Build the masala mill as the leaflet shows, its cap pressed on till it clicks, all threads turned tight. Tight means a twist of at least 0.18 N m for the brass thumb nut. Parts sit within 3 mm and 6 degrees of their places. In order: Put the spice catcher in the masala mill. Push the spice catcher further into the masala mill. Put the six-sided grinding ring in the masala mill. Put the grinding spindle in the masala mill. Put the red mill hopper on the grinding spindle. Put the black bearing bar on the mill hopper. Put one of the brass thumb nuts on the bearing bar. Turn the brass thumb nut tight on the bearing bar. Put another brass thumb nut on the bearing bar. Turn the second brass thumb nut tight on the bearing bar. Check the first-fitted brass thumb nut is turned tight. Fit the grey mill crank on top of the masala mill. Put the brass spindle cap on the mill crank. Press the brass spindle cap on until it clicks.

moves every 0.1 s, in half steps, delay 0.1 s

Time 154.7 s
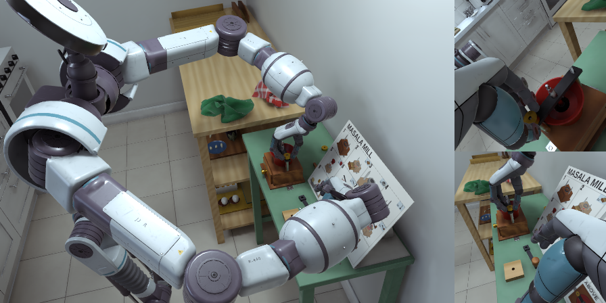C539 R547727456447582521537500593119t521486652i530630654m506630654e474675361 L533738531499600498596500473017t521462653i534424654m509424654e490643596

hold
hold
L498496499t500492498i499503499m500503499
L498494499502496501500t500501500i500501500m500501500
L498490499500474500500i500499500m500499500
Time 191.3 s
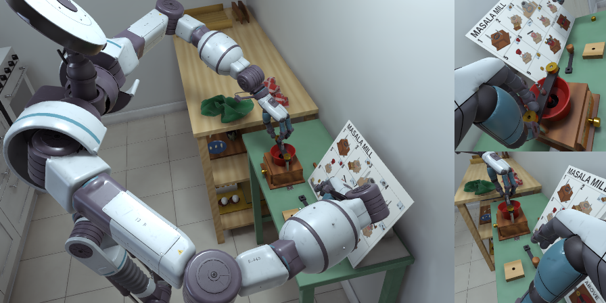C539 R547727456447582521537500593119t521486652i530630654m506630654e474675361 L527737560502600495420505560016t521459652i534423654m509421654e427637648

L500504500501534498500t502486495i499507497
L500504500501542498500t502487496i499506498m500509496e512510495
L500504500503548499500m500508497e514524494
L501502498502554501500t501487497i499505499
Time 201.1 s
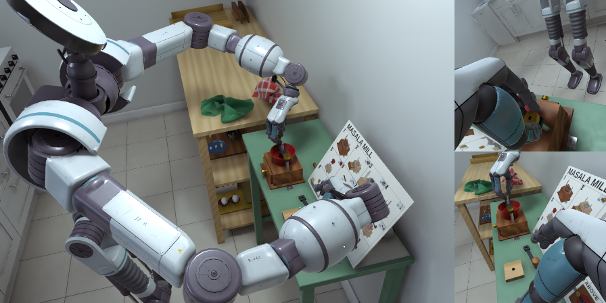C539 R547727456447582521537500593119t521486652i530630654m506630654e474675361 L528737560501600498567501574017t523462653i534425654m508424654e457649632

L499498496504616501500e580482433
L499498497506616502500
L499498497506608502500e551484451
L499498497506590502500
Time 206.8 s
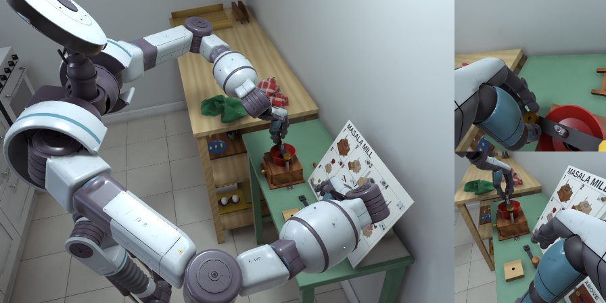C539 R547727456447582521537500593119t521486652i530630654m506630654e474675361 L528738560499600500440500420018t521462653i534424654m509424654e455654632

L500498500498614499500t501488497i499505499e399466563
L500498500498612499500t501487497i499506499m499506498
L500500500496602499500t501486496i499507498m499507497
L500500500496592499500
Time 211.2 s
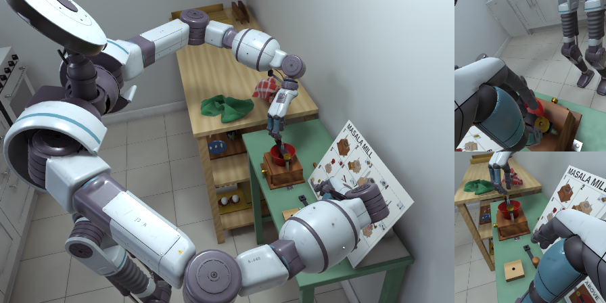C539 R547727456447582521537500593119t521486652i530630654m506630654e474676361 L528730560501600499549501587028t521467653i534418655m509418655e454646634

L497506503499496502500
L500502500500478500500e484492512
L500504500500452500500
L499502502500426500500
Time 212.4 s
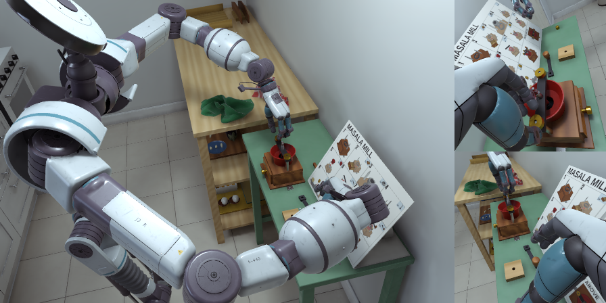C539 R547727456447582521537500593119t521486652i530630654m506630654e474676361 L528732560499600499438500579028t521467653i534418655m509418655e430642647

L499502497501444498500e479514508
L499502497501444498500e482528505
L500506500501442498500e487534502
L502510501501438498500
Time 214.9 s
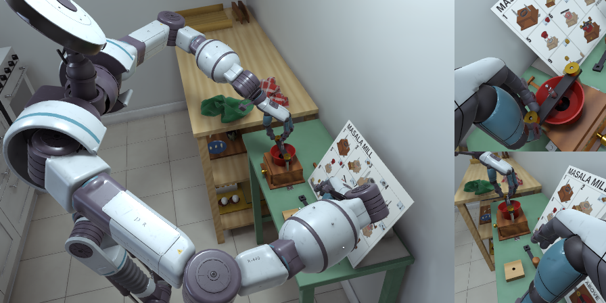C539 R547727456447582521537500593119t521486652i530630654m506630654e474675361 L528737561500600501405500530017t523462653i534424654m509424655e426649647

L500500500498562499500
L500498500498558499500
L500500500499556502500
L501500498499556502500e526496491
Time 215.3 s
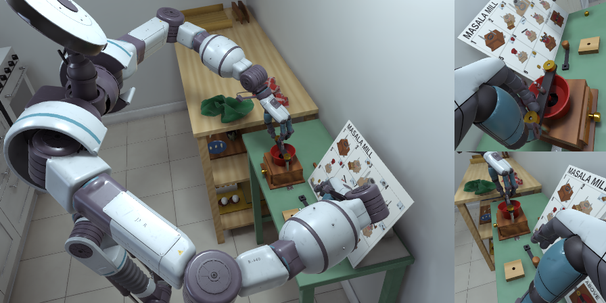C539 R547727456447582521537500593119t521486652i530630654m506630654e474676361 L528737561501600500426501567017t523462653i534424654m509424655e427646648

L501498498500560500500
L500498500500566500500
L500500500499574502500e549510478
L500500500499586502500
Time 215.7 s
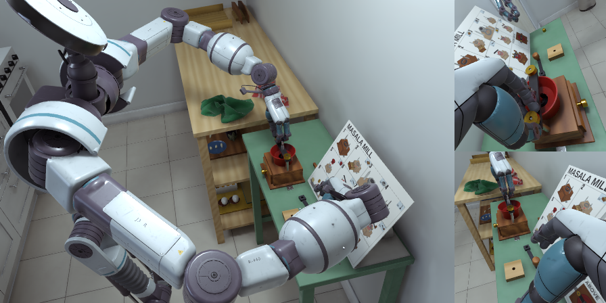C539 R547727456447582521537500593119t521486652i530630654m506630654e474676361 L528737561501600500460501592017t523462653i534424655m509424655e432647646

L501498498501596503500
L501500498501606503500e589518448
L501500498502612501500
L499498497502616501500t499486496e598506434
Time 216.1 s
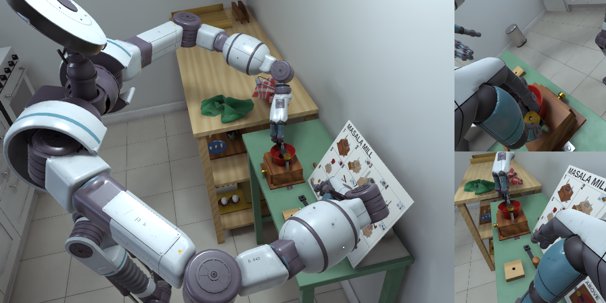C539 R547727456447582521537500593119t521486652i530630654m506630654e474676361 L528737561501600499523501597017t523462653i534424655m509424655e447650638

L498500499504616501500
L498498499506614502500e585498434
L498498499506610502500
L498500499506604502500e558490447
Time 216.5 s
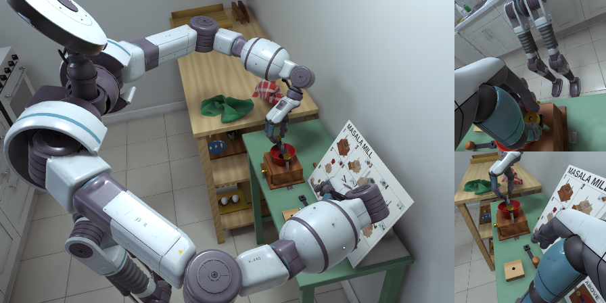C539 R547727456447582521537500593119t521486652i530630654m506630654e474676361 L528737560501600498586500551017t522462653i534424654m509424655e464651626

L498498499504596501500
L498498499504586499500
L498500499504572499500e524488476
L498498499504544499500
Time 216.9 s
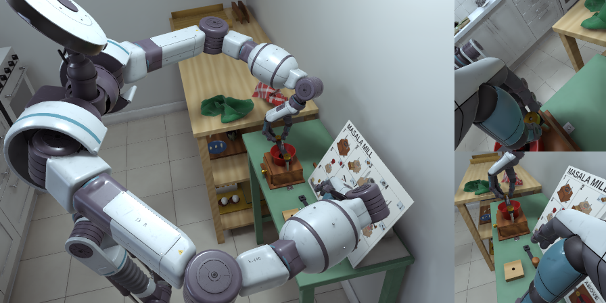C539 R547727456447582521537500593119t521486652i530630654m506630654e474676361 L528738560500600498599500486017t522462653i534424654m509425655e473650617

hold
hold
hold
L499496502t499488497i499505499m499505498
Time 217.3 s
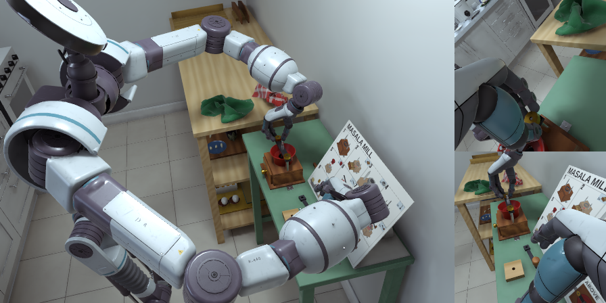C539 R547727456447582521537500593119t521486652i530630654m506630654e474676361 L528738560499600499594500467017t522462653i534424654m509425655e475649616

L499494502501496498500t500496499i500502499m500502499
L499492502501472498500t500501500i500499500m500499500
L499488502501444498500
L499488502500416500500t500501500i500499500e473504527
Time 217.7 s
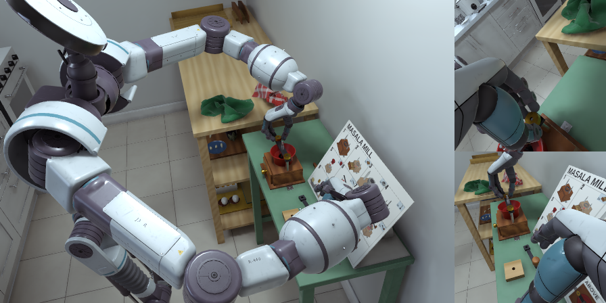C539 R547727456447582521537500593119t521486652i530630654m506630654e474676361 L528737560500600499598500479020t522464654i534423655m509423655e474649616

L499490502500396500500i500499500m500499500e460504540
L501488503500384500500t500503500i500496500m500495500e443502554
L499484502498382499500i500495500m500494500e428500563
L499484502498382499500e416496568
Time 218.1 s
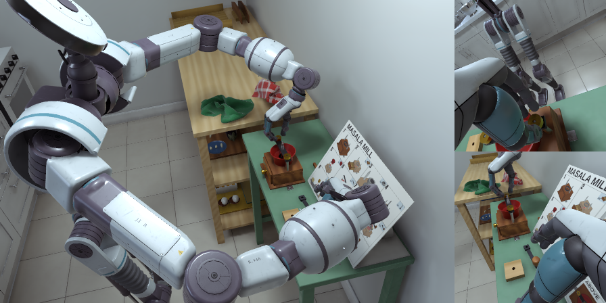C539 R547728456447582521537500593119t521486652i530630654m506630654e474676361 L528734560500600501588500548025t522465653i534421655m509420655e467650623

L497492501498382499500t499501500e407494570
L497500501498382499500i499500500e399492567
L499500502497384497500
L501498503497394497500
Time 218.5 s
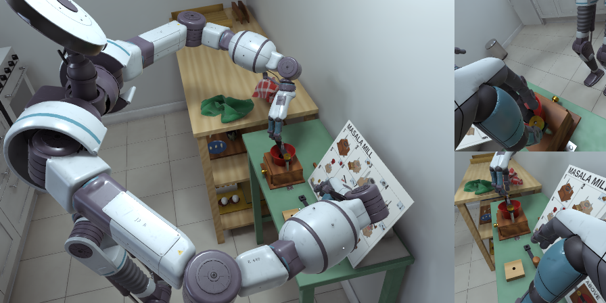C539 R547727456447582521537500593119t521486652i530630654m506630654e474676361 L528732560499600501525499597029t521467653i534418655m509417655e450648636

L497502501497404497500e417484543
L498502499497414497500
R503498499 L498498499499426497500
L498500499499438497500
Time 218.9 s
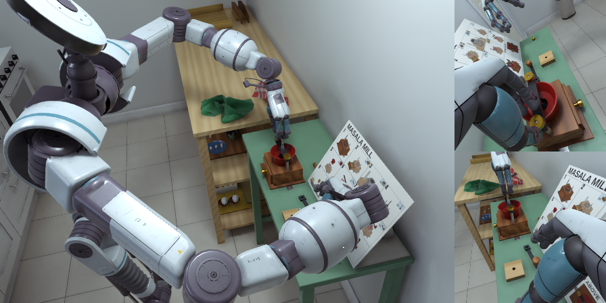C539 R547727456447582521537500593119t521486652i530630654m506630654e474676361 L528732560499600500461500592029t521467653i533418655m509417655e434645645

L498502499499442497500
L498502499499442497500
L498500499501442498500
L499500497501444498500
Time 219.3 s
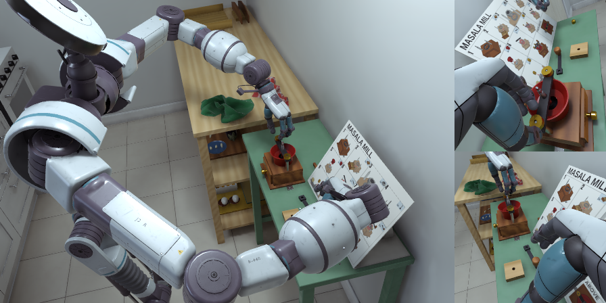C539 R547727456447582521537500593119t521486652i530630654m506630654e474676361 L528733561499600499427500568029t521467653i533418655m509417655e427644648

L501502496501444498500e486524504
L501506498501440498500e489536501
L498514499501434498500
L500516500501428496500
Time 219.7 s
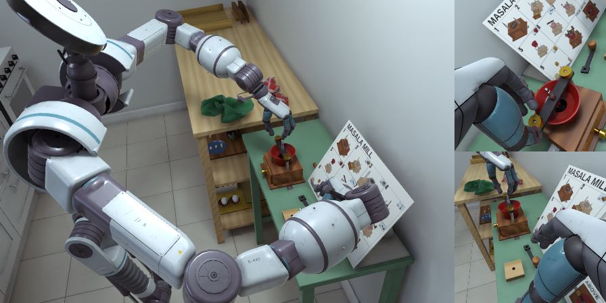C539 R547727456447582521537500593119t521486652i530630654m506630654e474676361 L528733560499600499406499533029t521467653i533418655m509417655e425648648

L500520500501426498500
L501518498501426498500
L501510498503434499500
L501506498503460499500
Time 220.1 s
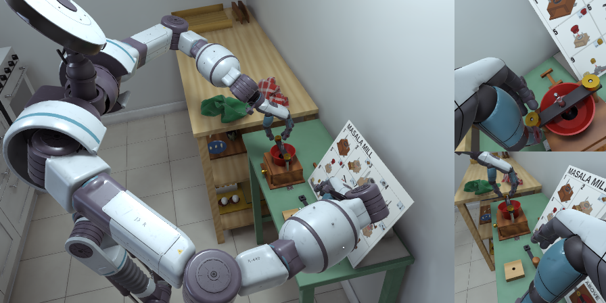C539 R547727456447582521537500593119t521486652i530630654m506630654e474675361 L528737560500600498401500483029t521467653i533418655m509417655e430654646

hold
hold
L498502499502500501500
hold
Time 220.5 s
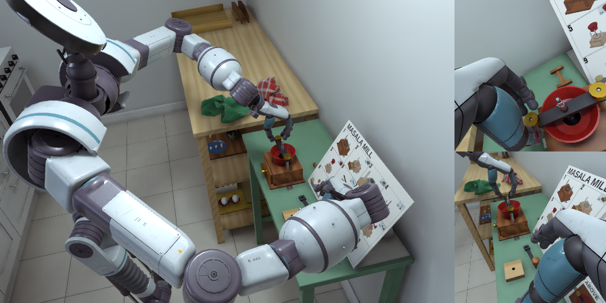C539 R547727456447582521537500593119t521486652i530630654m506630654e474675361 L528737561500600499404500472029t521467653i533418655m509417655e434657644

Lt500497500i500502500m500503500
L500500500t500493500i500505500m500507500
L499498502t500490500i500508500
Lt500499500i500505500m500506500
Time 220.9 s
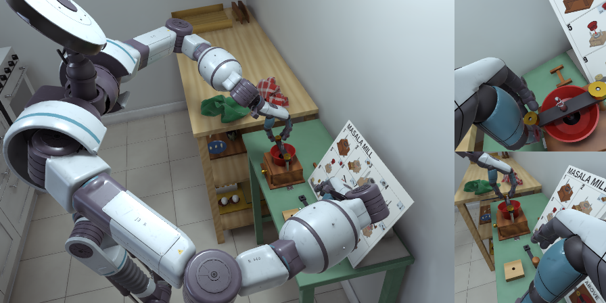C539 R547727456447582521537500593119t521486652i530630654m506630654e474675361 L528737560500600499404500471022t521464654i533422655m509422655e434657643

Lt500497499i500501500m500502499
Lt501491498i500503499m500504498
L500500500500506500500t501484496i499505498m499506497
L500500500500528500500t501481495i499507498m499508497
L500500500500552500500i499507498
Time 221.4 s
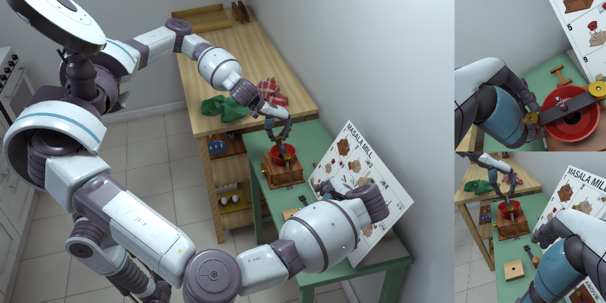C539 R547727456447582521537500593119t521486652i530630654m506630654e474675361 L528737561500600500404500473018t521462654i534424655m509424655e433657644

L499500502500572500500i499508498m500508497
L501500503500580500500
L500500500498578499500
L500500500497570501500e487476508
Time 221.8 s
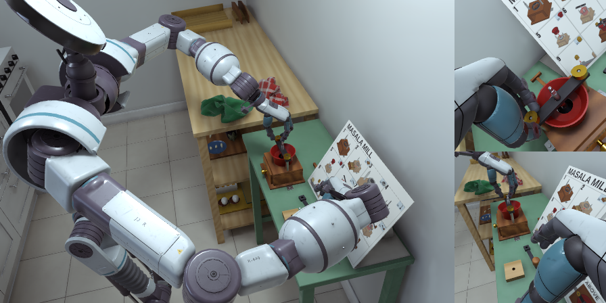C539 R547727456447582521537500593119t521486652i530630654m506630654e474675361 L528737561500600501401500517017t522461654i534424655m509424655e426653647

L500500500497566501500
L500500500497562501500
L500500500498560499500
L500500500500558500500
